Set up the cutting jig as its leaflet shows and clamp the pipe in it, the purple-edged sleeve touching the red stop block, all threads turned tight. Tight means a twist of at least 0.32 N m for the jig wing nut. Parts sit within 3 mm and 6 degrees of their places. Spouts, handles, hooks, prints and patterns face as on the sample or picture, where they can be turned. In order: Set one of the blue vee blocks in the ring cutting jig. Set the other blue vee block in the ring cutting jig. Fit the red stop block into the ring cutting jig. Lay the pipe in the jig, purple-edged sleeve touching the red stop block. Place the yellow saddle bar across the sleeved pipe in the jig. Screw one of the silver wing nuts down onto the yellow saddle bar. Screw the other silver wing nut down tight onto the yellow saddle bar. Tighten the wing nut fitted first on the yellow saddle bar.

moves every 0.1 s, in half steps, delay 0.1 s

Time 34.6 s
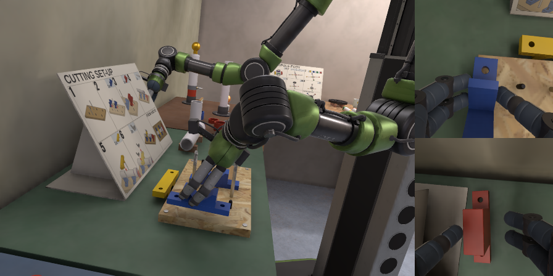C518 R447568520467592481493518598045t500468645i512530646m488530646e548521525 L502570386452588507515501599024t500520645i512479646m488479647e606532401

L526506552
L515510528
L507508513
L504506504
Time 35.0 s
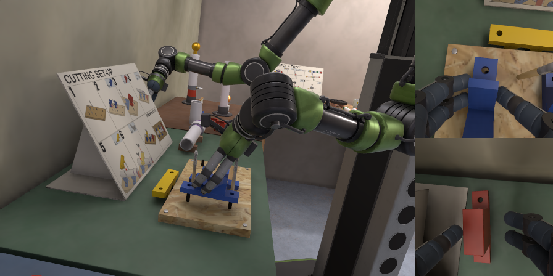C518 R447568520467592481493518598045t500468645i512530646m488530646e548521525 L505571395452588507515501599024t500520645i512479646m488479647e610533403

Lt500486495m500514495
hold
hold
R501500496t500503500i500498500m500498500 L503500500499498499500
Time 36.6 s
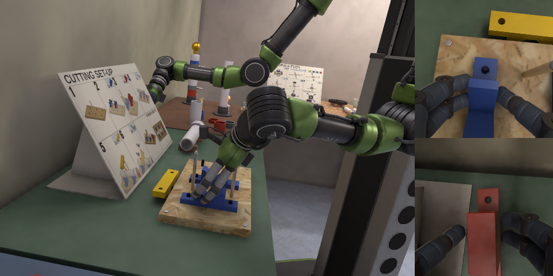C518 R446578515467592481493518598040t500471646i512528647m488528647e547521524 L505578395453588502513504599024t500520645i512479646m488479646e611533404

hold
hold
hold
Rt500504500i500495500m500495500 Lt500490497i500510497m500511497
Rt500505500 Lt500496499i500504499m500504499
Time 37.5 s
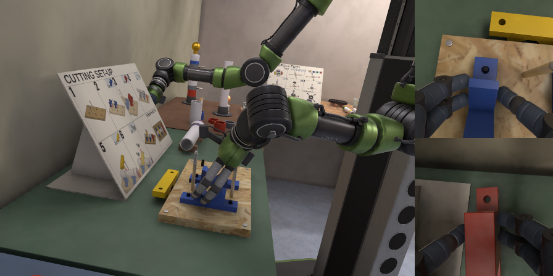C518 R446579515467592481493518598028t500477646i512522647m488522647e547521524 L505577395454589502513504599028t500522645i512477647m488477647e611533403

R501492501t500504499i500497499m500497499 L488448489503486497500t500505500
R503486508t500511496i500493497m500493497 L481448482505478494500
R506476525t500517493i500489495m500489495 L470456474505468491500
R508466544t500517494i500488496m500488496 L461464469508460488500
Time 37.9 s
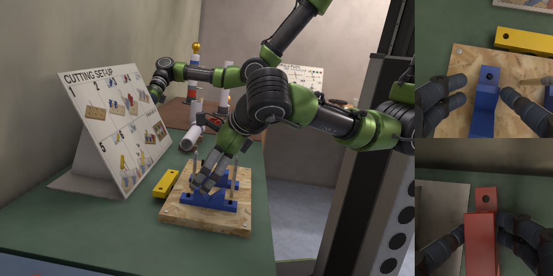C518 R446578516467592481493518598025t500479645i512521647m488521647e547521524 L503569393456590499503502600037t500527645i512473647m488473647e608533402

R510466551i500487496m500487496 L455470466510454487500
R510470548 L454474465510452487500
R507480534m500486495 L454474462510452487500
Rt500514495 L454474462508452486500
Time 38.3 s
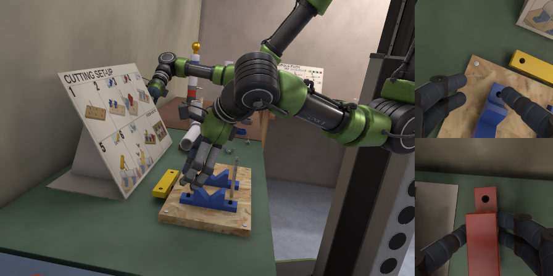C518 R447574523467592481493518598024t500480644i512521647m488521647e547521526 L496565388463593495481498598037t500527645i512473647m488473647e602532400

L452476460508452486500
L452476460508452486500
L457478464508454488500
L461478469507460490500
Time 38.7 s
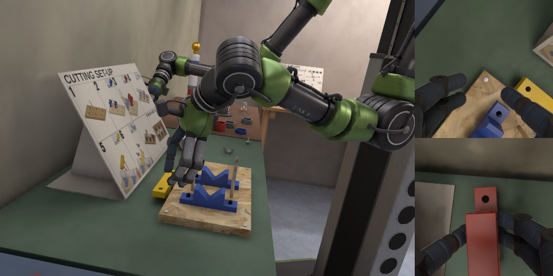C518 R447573525467592481493518598024t500479644i512521647m488521647e547521527 L488561381474596490454496588037t500527645i512473647m488473647e591529397

L471484475504468493500
L478488482504478496500
hold
L496494493
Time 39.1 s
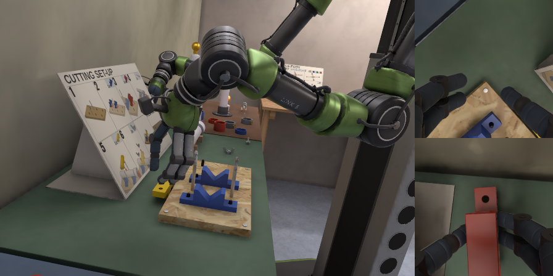C518 R447573525467592481493518598024t500479644i512521647m488521647e547521527 L484559378479597489442496581037t500527645i512473647m488473647e586528396

L500498497500498500500
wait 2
L503498500
R503496500
R503490500e497492500 L503492500e497492500
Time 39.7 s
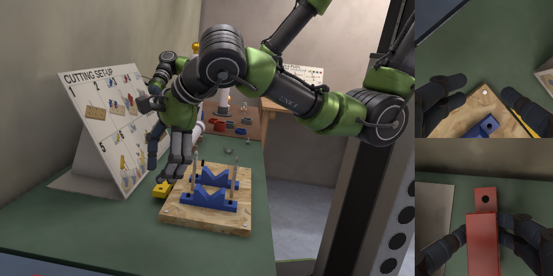C518 R447573525467592481493518598024t500479644i512521647m488521647e547521527 L483559378479597489440496580037t500527645i512473647m488473647e586527395

R503480500e497480500 L503482500e497482500
R501464499e497466500 L503466500e497466500
R501450499e497452500 L503452500e496454499
R501436499e497444500 L503438497e496444499
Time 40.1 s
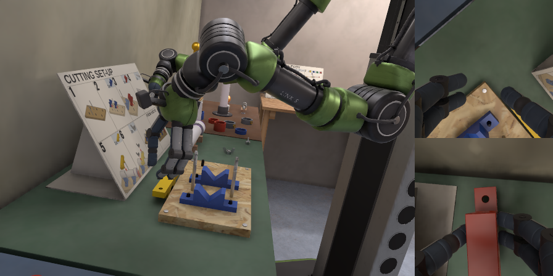C518 R447570525467592481493518598024t500479644i512521647m488521647e547519527 L484556378479597489440496580037t500527645i512473647m488473647e586525395

R503428500e497440500 L503428497e494440497
R503430500e497440500 L501430499e494440497
R503434500e497440500 L503436500e496440499
R503438500e497440500 L503440500e496440499
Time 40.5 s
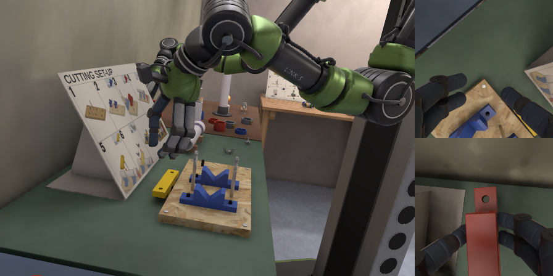C518 R447558525467592481493518598024t500479644i512521647m488521647e547508527 L484544378479597489440496580037t500527645i512473647m488473647e585514395

R501438499e497440500 L503440500e497440500
R501442499e497440500 L503442500e497440500
R501442499e497440500 L503442500e497440500
R503442500e497440500 L501442499e497440500
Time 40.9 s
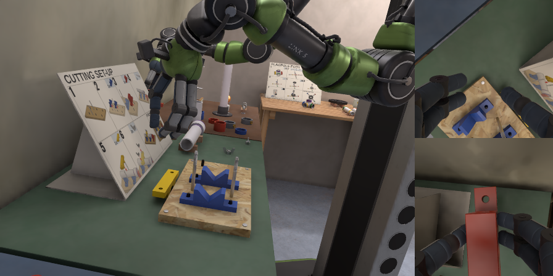C518 R447550525467592481493518598024t500479644i512521647m488521647e547501527 L484536378479597489440496580037t500527645i512473647m488473647e585508395

R503438500t500514496i500486495e497440500 L501440499e496440499
R503440500e497440500 L501442499e496440499
R504440498e497440500 L503442500e497440500
R504440498e497440500 L503442500e497440500
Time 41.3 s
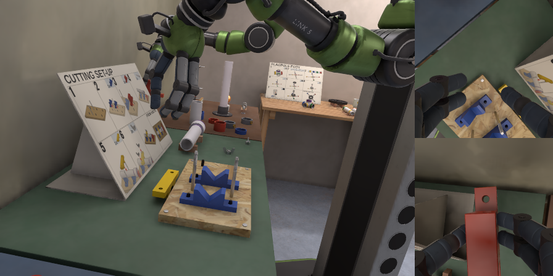C518 R447540525467592481493518598024t500479645i512521646m488521647e547490527 L483526378479597489440496580037t500527645i512473647m488473647e585496395

R504440498e497440500 L503442500e497440500
R501442499e494440500 L503444500e497440500
R501452499e494440500 L504452498e500442500
R501464499e494452500 L504466498e500454500
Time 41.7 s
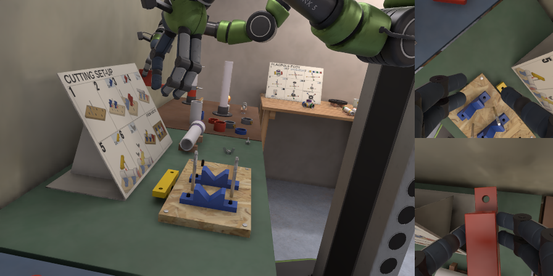C518 R447531524467592481493518598024t500479645i512521646m488521647e547481527 L484518378479597489440496580037t500527645i512473647m488473647e585487395

hold
hold
R503494500 L501496499
hold
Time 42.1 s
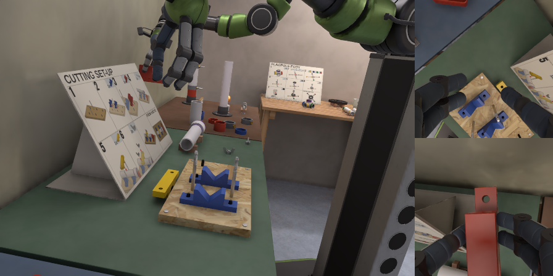C518 R447529524467592481493518598024t500479645i512521646m488521647e547477527 L484516378479597489440496580037t500527645i512473647m488473647e586484395

hold
hold
R514498494
R526500486
R550502470500502500500
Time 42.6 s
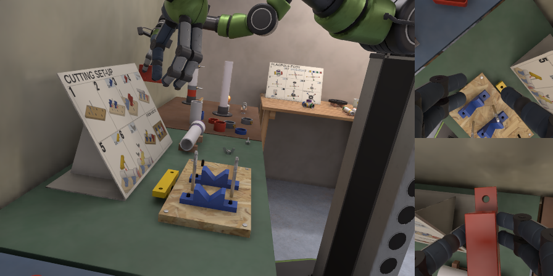C518 R447529524467592481493518598024t500479645i512521646m488521647e548477527 L483516378479597489440496580037t500527645i512473647m488473647e586484395

R575506455
R600508440500504500500
R618512430500504500500
R624516419500506500500
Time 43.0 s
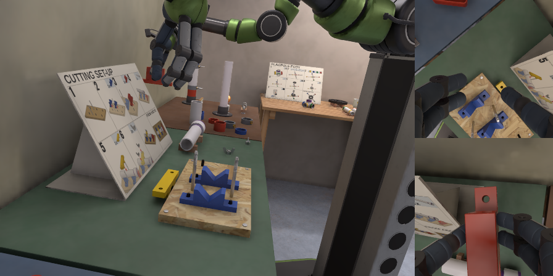C518 R457530519467592481494518598024t500479645i512521646m488521647e558483523 L483516378479597489440496580037t500527645i512473647m488473647e586484395

R622522412500506500500
R609532402500506500500
R597542397500506500500
R587552390500506500500
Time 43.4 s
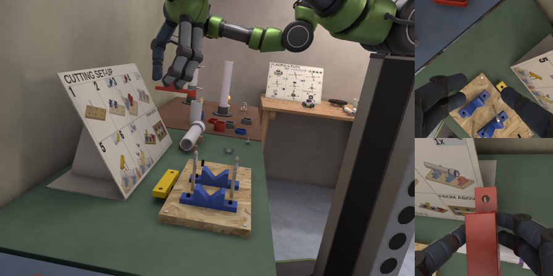C518 R475534506466592483497517598024t500479645i512521646m488521647e579489516 L484516377479597489440496580037t500527645i512473647m488473647e586484395

R582556384499506501500
R579558382499506501500
R579560382499506501500
R579560382500506500500
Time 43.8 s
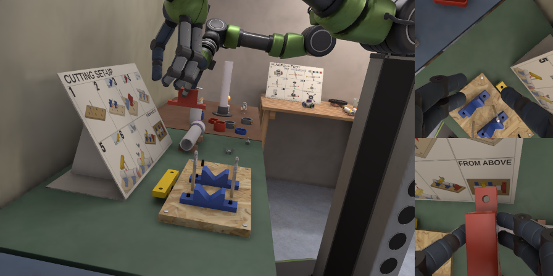C518 R488543488465592484500517599024t500479645i512521646m488521647e594490513 L483516377479597489440496580037t500527645i512473647m488473647e586484395

R579560382499506499500
R577560380
R577562383497506500500
R576562385499506501500
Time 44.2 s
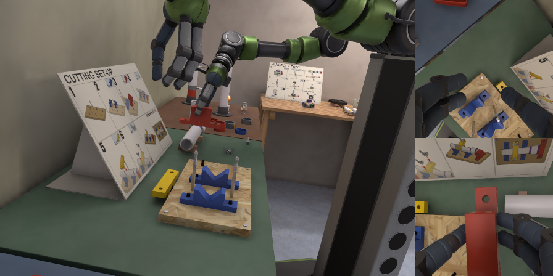C518 R500552469465593485504517598024t500479645i512521646m488521647e603489516 L484516377479597489440496580037t500527645i512473647m488473647e585484395

R573562390
R561558406499504501500
R549552425
R533542451
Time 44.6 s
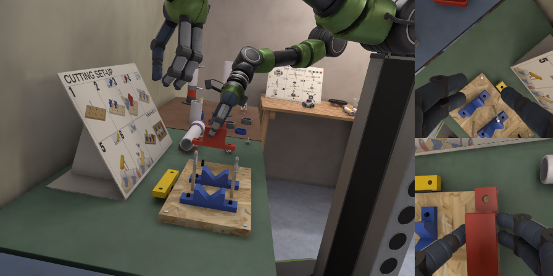C518 R511562452464592487507517598024t500479645i512521646m488521647e604489520 L484516377479597489440496580037t500527645i512473647m488473647e585484395

R519530471
hold
hold
hold
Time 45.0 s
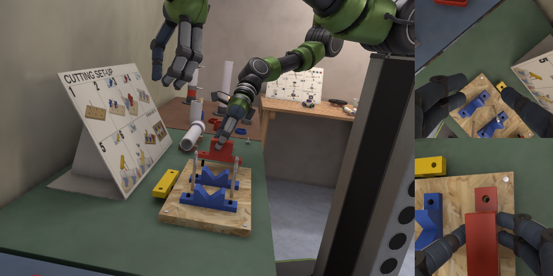C518 R515568446464592486507517598024t500479645i512521646m488521647e601489520 L484516377479597489440496580037t500527645i512473647m488473647e585484395

hold
R500500500501502499500
R500502500503502497500
R500504497504504496500
R498506496505504494500
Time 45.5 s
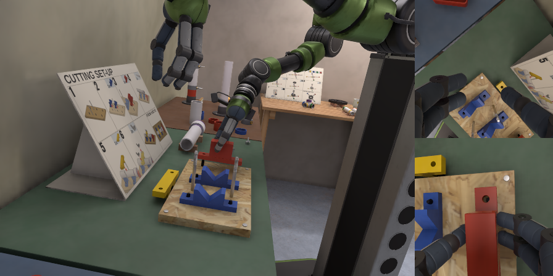C518 R515568446464592487508517598024t500479645i512521646m488521647e601489519 L484516377479597489440496580037t500527645i512473647m488473647e585484395

R498510496504504496500
R500514497506504497500
R501520499
R503524500
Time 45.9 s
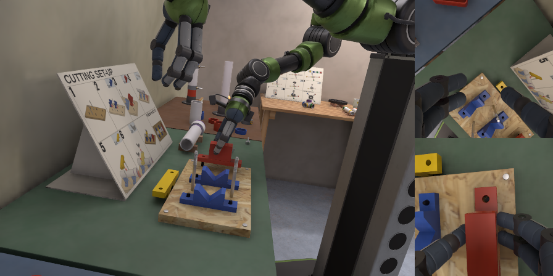C518 R515570445466594490510514598024t500479645i512521646m488521647e599489518 L484516377479597489440496580037t500527645i512473647m488473647e585484395

R501524501500500500500
R501520501
hold
hold
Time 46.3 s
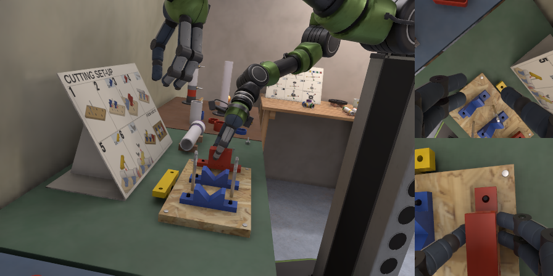C518 R515574445467594491511513599024t500479645i512521646m488521647e597489517 L484516377479597489440496580037t500527645i512473647m488473647e585484395

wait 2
Rt500510497i500490497m500489497
Rt500504499i500496499m500496499
R501496501t500499500i500501500m500501500
R501488501t500498500i500502500m500502500
R501472501t500497500i500503500m500503500
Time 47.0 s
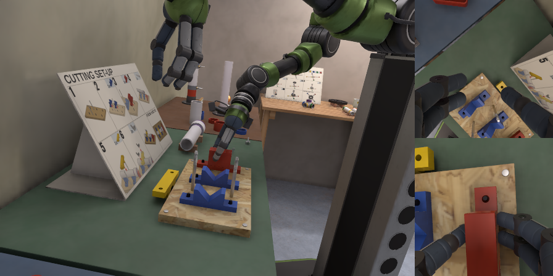C518 R515574445467594491511513599027t500477645i512522647m488522647e597489517 L484516377479597489440496580037t500527645i512473647m488473647e585484395

R499456504501498501500t500496500i500504500m500504500
R496446513504492501500t500488500i500511500m500511500
R494446524510484501500t500486500i500514500m500514500
R487456540514474502500
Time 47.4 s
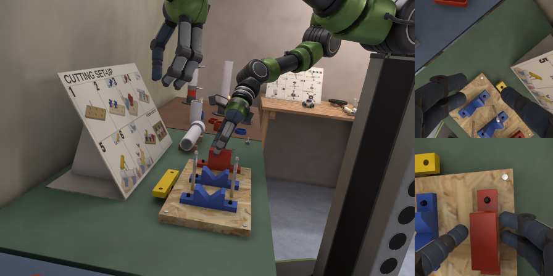C518 R514569446466594491509513599038t500472645i512527647m488527647e599489518 L484516377479597489440496580037t500527645i512473647m488473647e585484395

R482470551517466502500t500494500
R479480560520460502500i500503500
R478486564521458504500 L501498501
R478488567524456504500
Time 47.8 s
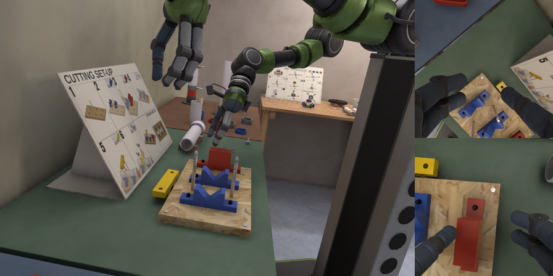C518 R512564453467594494493505600059t500461645i512537647m488537647e600489518 L484516377479597489440496580037t500527645i512473647m488473647e585484395

R478490567524456504500
R477492569524454504500
R478492567524456504500
R478494567526456505500
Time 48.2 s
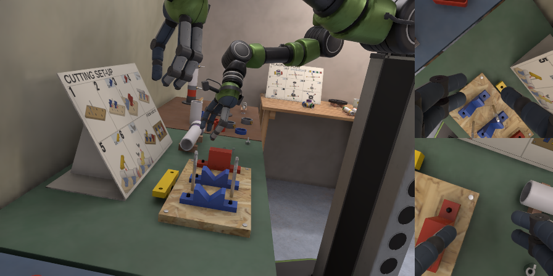C518 R508562463466594497470492595060t500461645i512538647m488538647e599489516 L484516377479597489440496580037t500527645i512473647m488473647e585484395

R481496567526456505500
R481502567524456504500
R484506567524456504500
R485508566524456504500
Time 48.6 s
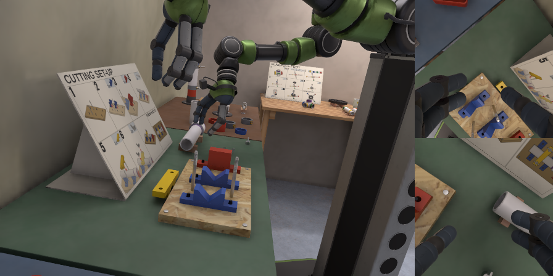C518 R504562474463593501449479583060t500461645i512538647m488538647e597489514 L484516377479597489440496580037t500527645i512473647m488473647e585484395

R486510564524456504500
R486512564526456502500
R486512564526456502500
R486512564524456504500
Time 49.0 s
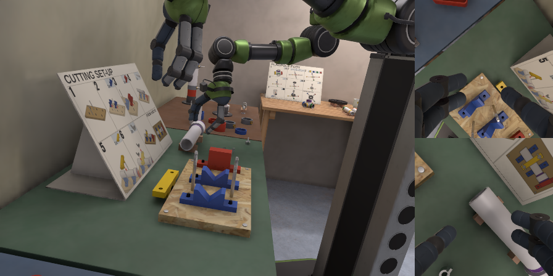C518 R502563484461592503431468565060t500461645i512538647m488538647e594490513 L484516377479597489440496580037t500527645i512473647m488473647e586484395

R486512564524456504500
R486512564526456505500
R486512564526456505500
R488510560524458504500
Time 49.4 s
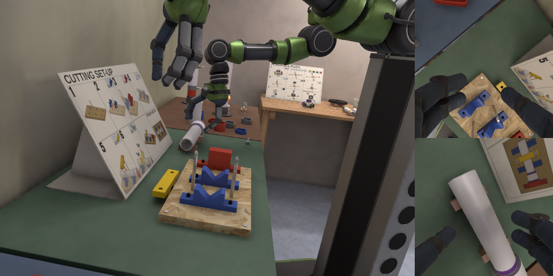C518 R499566495457590506418458539060t500461645i512538647m488538647e591490513 L484516377479597489440496580037t500527645i512473647m488473647e586484395

R490510554520464502500
R491506541517472502500
R494504530511480502500
R498502517
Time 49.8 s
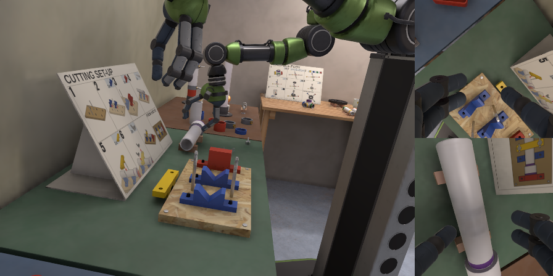C518 R497567502455589506413454520060t500461645i512538647m488538647e590490513 L484516377479597489440496580037t500527645i512473647m488473647e586484395

hold
hold
hold
hold
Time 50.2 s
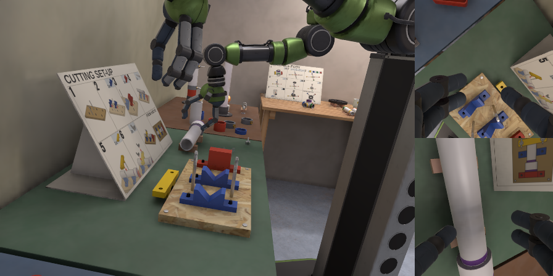C518 R496568504454588507413453514060t500461645i512538647m488538647e590490513 L484516377479597489440496580037t500527645i512473647m488473647e586484395

R500506500t500502500i500498500m500498500
R500516500t500508499i500494499m500494499
R500534497503498500500t500503500i500497500m500497500
R500548497t500509499i500493499m500493499
R501556499t500498500i500501500m500501500
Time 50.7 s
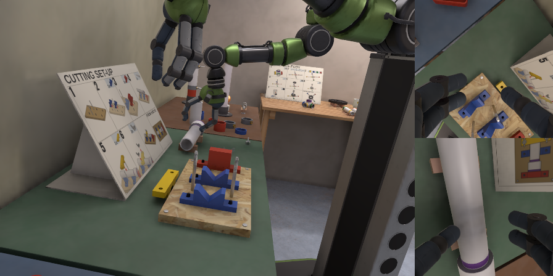C518 R496571504454588507413453513051t500466645i512534646m488534646e589490513 L484516377479597489440496580037t500527645i512473647m488473647e586484395

R501554499500500500500
R500542500t500494501
R500530500
Rt500499500
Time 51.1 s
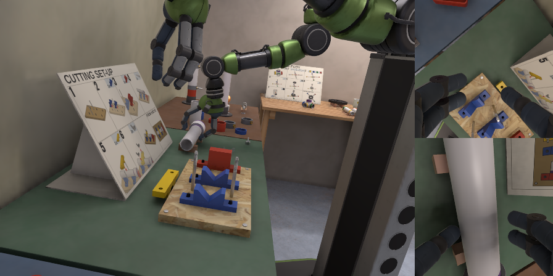C518 R496578504454588507413453513053t500464645i512534646m488534646e586489512 L484516377479597489440496580037t500527645i512473647m488473647e586484395

hold
hold
hold
Rt500504500i500496500m500496500
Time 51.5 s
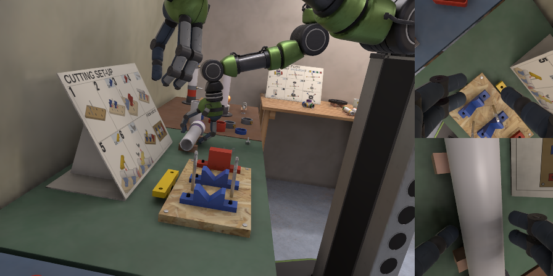C518 R496580504454588507413453513054t500463645i512535646m488535646e586489512 L484516377479597489440496580037t500527645i512473647m488473647e586484395

Rt500505500m500495500
Ri500495500
Rt500505500i500496500m500495500
Rt500504500i500496500m500496500
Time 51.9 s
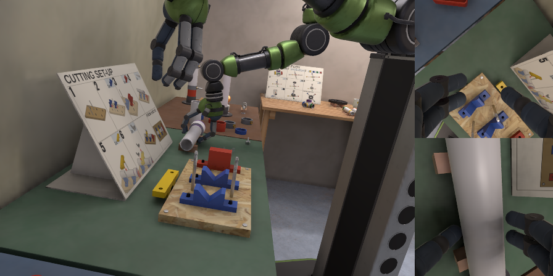C518 R496580504454588507413453513046t500468645i512531646m488530646e586489512 L484516377479597489440496580037t500527645i512473647m488473647e586484395

Rt500504500i500496500m500495500
R501494501t500499500i500496500m500496500
R501486499i500496500m500501500
R503468494t500508498i500496499m500495499
